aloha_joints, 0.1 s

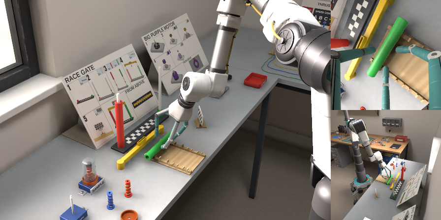R joints 18 107 -93 119 -2 -31 -42, 234 -634 63, 27 -32 -91, -59 69 -42, 49, tips 0 -32 199, 27 16 200, -27 15 199. Torso joints 487. Base. Camera 631 589 957, -27 -82 -51, -95 31 1
[0.321, 1.862, -1.615, 2.073, -0.031, -0.542, -0.734, 0.28, 0.000, -0.032, 0.199, 0.027, 0.016, 0.200, -0.027, 0.015, 0.199, 0.487, 0.000, 0.000, 0.000]

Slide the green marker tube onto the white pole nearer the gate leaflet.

[0.336, 1.824, -1.643, 2.029, -0.078, -0.535, -0.700, 0.30, 0.000, -0.033, 0.199, 0.028, 0.016, 0.200, -0.028, 0.016, 0.199, 0.487, 0.000, 0.000, 0.000]
